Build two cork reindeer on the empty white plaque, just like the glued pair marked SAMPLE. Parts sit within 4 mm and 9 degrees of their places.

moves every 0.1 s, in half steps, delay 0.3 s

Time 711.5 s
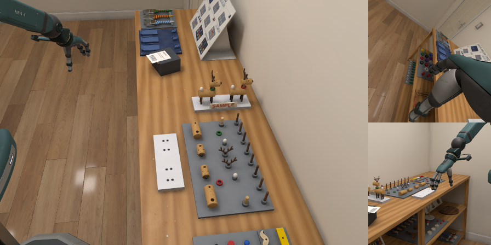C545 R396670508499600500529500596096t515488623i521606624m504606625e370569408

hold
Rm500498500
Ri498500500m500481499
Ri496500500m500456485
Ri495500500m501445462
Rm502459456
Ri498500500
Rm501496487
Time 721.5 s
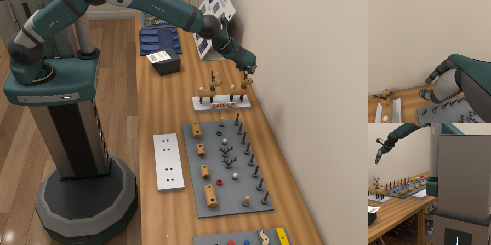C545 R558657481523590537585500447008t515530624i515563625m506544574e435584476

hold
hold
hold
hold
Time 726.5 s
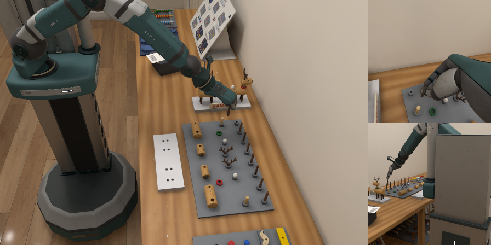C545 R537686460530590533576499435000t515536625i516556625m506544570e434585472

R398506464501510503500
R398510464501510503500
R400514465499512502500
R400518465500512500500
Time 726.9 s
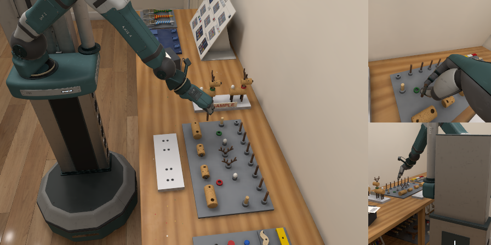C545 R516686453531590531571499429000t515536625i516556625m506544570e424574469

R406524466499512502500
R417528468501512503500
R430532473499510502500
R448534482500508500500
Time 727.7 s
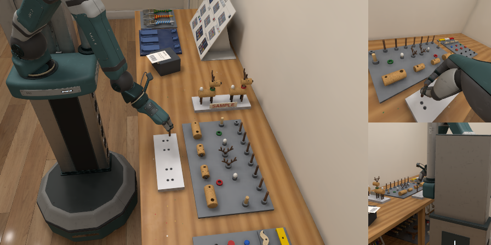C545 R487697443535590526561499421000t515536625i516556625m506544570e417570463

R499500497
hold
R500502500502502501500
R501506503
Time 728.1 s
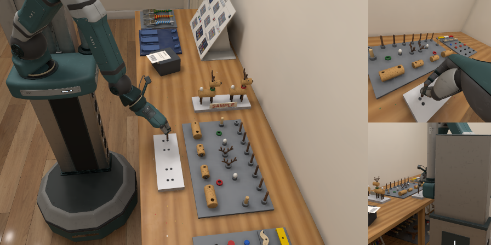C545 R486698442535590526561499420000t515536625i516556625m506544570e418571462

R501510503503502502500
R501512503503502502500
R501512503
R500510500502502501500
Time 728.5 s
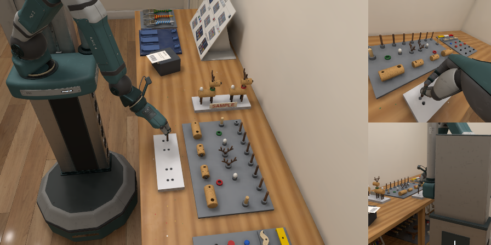C545 R487700442534590527560502420000t515536625i516556625m506544570e418572462

R500510500
R500510500t501504499i500498500m500500499
R500512500
R500512500
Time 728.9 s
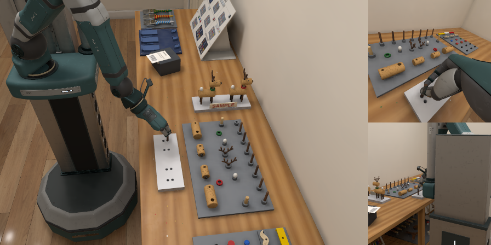C545 R487702443534590528559503419000t515536625i516556625m506544570e420573462

R500508500
hold
hold
Rt500502499
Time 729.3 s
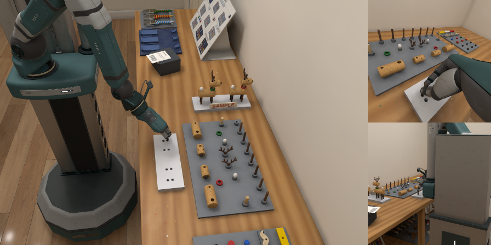C545 R487704443534590528559503419000t516537624i516557626m506544569e422575461

R498498499t500501500i500499500
R498496499t500499500i500501500
R500492500t500497500i500503500
R500482500t500495500i499505500
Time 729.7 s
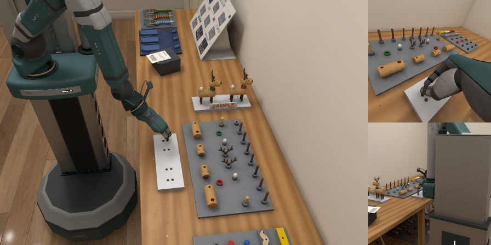C545 R487704443534590528559503419000t516537624i516557626m506544569e421575461

R503470502t500493500i499507500m500500502
R519456504500498500500t499495500m500499503
R539450504500496500500i500503500m500499503
R567454509500492500500m500500502
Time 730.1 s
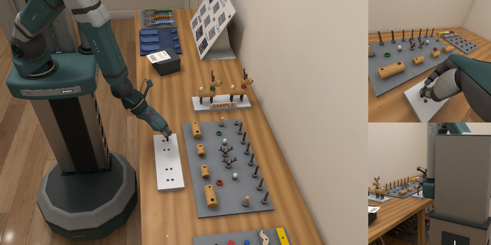C545 R487700443534590528559503419006t516532625i515561626m506544570e419572462

R588466512498490499500i500500499m500500502
R600476512498490499500
R601482513498490499500m500500501
R601488513498490499500
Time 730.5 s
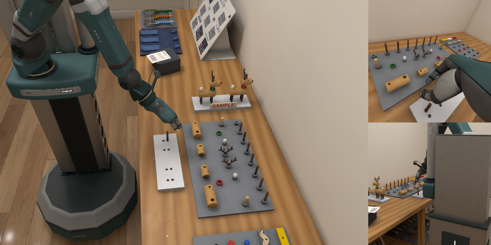C545 R502691444532590529564502423009t515530624i515564625m506543574e418570465

R602492515499492497500
R603498514499492497500
R603500514499492497500
R600504512499494497500
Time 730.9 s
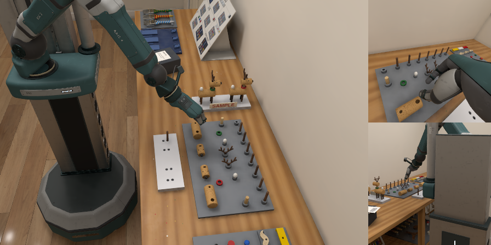C545 R524688447531590531569502427009t515529624i515564625m506543574e426577466

R595510511499494497500
R585516510499494497500
R571520509499496497500
R550522506
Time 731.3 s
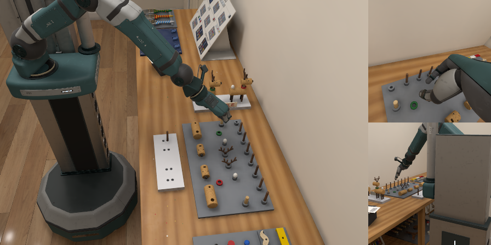C545 R545690450529590532573501431009t515529624i515564625m506543574e436589467

R533526503499498497500
R515518502
hold
hold
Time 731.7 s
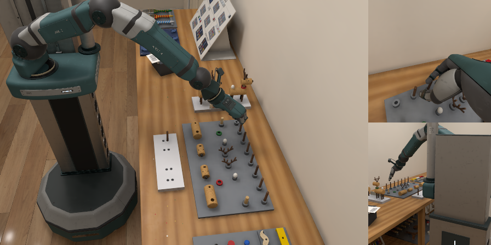C545 R554694451529590532574500433009t515529624i515564625m506543574e443601467

hold
R509508505
R516516512500498500500
R517526514
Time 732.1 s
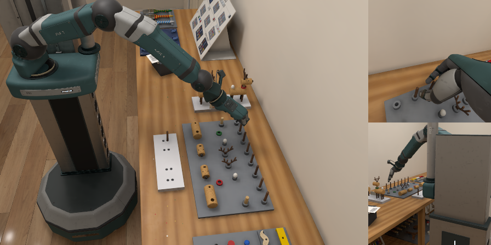C545 R555695452530590532574500433009t515529624i515564625m506543574e443602467

R512528511500498500500
R506528506
R502522501
R500512500
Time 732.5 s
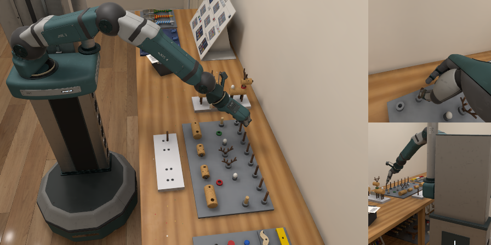C545 R558700454529590533575500434009t515529624i515564625m506543574e446607468

hold
R499500502
hold
hold
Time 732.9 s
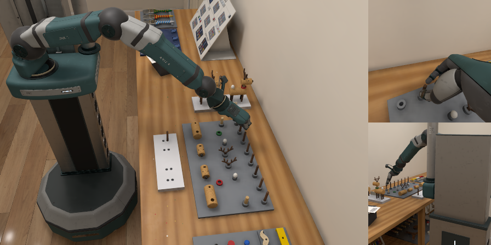C545 R558703454529590533575500434009t515529624i515564625m506543574e446609468

hold
Rt500505500i500497500
hold
Rt500505500i500497500
Rt500505500i500496500
Rt500505500
Rt500505500i500496500
Rt500505500i500496500
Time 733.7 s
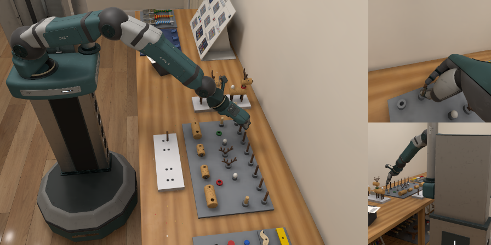C545 R558703454529590533575500434002t515535624i516560625m506543574e446609468

Rt500502499i500498499
Rt500503499i500497499m500500498
Rm500500497
R500490500t501505499i501496499m500500497
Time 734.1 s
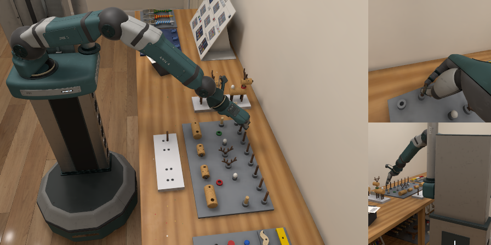C545 R558703454529590533575500434000t515538625i516558626m506543574e446609468

R500470500m500500497
R500448500
R498430499
R491416499
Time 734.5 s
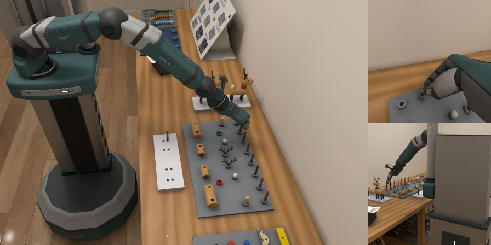C545 R558700454529590533575500434000t515539625i516558625m506544571e446608468

R478404499
R460404498500502500500
R440412495
R424424495501504503500
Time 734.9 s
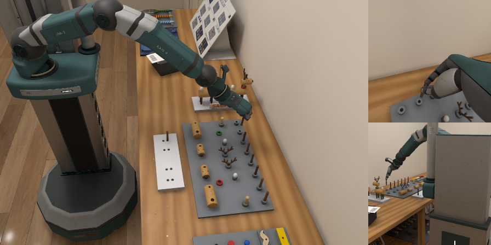C545 R556683454529590533575500434000t515539625i516558626m507544570e441596469

R413436494501504503500
R405448493499504502500
R400460493499504502500
R395472490501506503500
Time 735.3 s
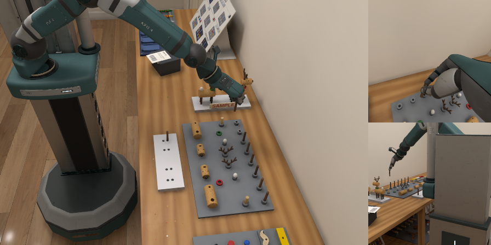C545 R542667453530590532573500432000t515539625i516558626m507544570e427578470

R393484489501506503500
R392496486499506502500
R392508486499508502500
R396524484501510503500
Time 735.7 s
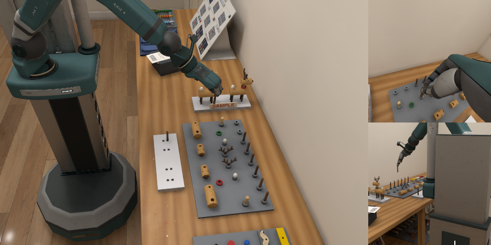C545 R523660451532590531571500429000t515539625i516558626m507544570e411564472

R403542481501510503500
R413558479499510502500
R424574479499508502500
R440586479499508502500
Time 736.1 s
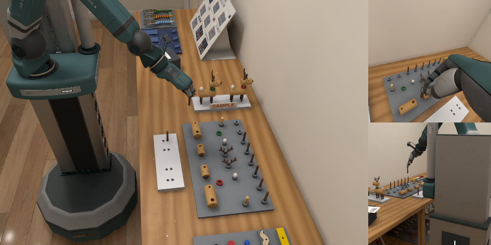C545 R498665447533590529566500424000t515539625i516558626m507544570e399558473

R455594481499508502500
R470590487
R482580492500504500500
R490566494
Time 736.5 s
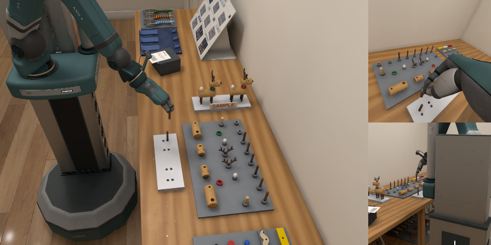C545 R485682444535590526561500421000t515539625i516558626m507544570e404561468

R493552496
R497534498
R498514499
hold
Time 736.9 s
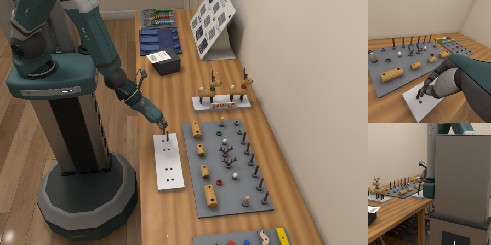C545 R483695443535590526560500420000t515539625i516558626m507544570e415569463

hold
hold
R500500500
R500504500
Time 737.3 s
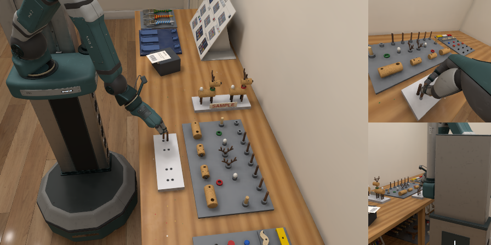C545 R483698442535590526560500420000t515539625i516558626m507544570e416570462

R500508500
R500512500
R498512499
R498510499
R498510499
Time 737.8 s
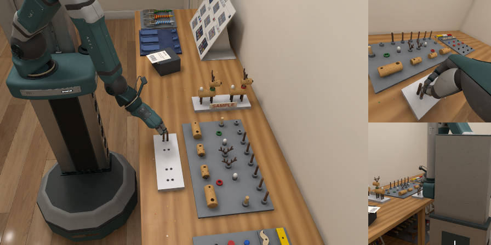C545 R483700442535590526560500420000t515539625i516558626m507544570e417571462

R500510500
R500512500
R500512500
R500510500
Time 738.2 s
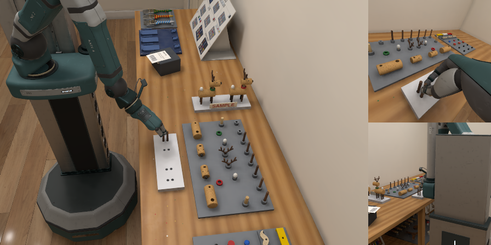C545 R482703442535590526560500420000t515539625i516558626m507544570e419573461

hold
R498502499
hold
hold
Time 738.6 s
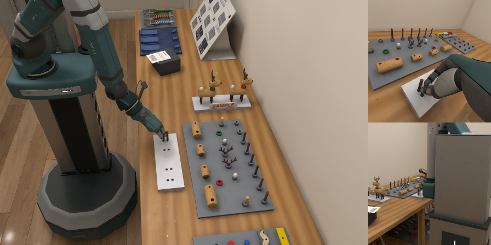C545 R483704442535590526560500420000t515539625i516558625m507544570e421574460

R500500500t500503499i500497499
R500498500t500501500i500499500
R500496500t500499500i500501500
R500492500t500497500i500503500
R500480500t500495500i500505500
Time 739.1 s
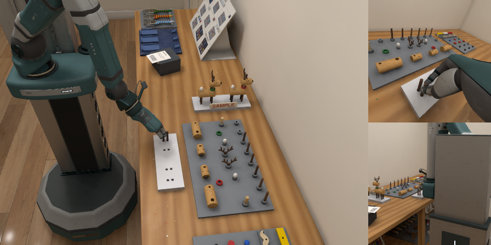C545 R482704442535590526560500420000t515538625i516558626m507544570e420574460

R504468500t500491500i499507500m500500502
R523456500500498500500t500493500i499503500
R548448498500496500500t500496500m500500502
R575456495500494500500m500500502
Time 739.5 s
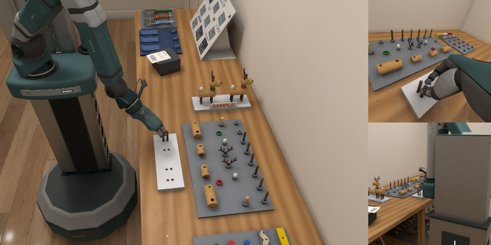C545 R483699442535590526560500420007t515532625i516564626m507543571e418571462

R594468494500494500500m500500502
R605478494500494500500
R609482496500494500500m500500501
R609488496500494500500
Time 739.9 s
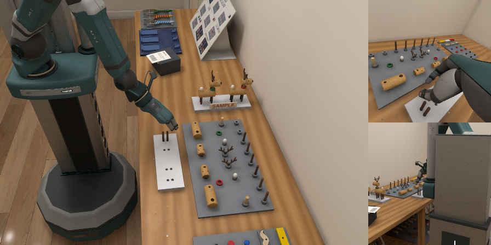C545 R500691441534590527563500422010t515529625i515564626m507543573e417570464

R608492493501496498500
R608498493501496498500t500501499
R608502493501496498500
R608506493499496497500
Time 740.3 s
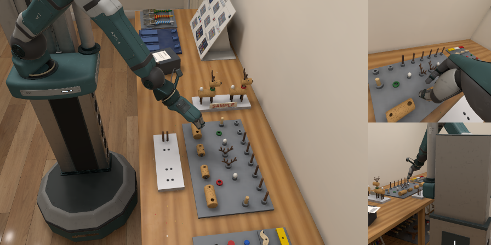C545 R523688440532590529566501425010t515529625i515564626m507543574e425577464

R603508493499496497500
R592514493
R576518493501498498500
R556524495
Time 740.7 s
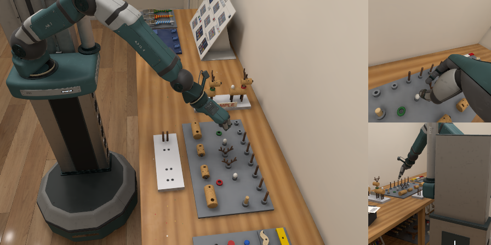C545 R546690439531590530569501427009t515530624i515564626m507543574e436591463

R536526498
R515518497
R504506498
R499500497498500499500
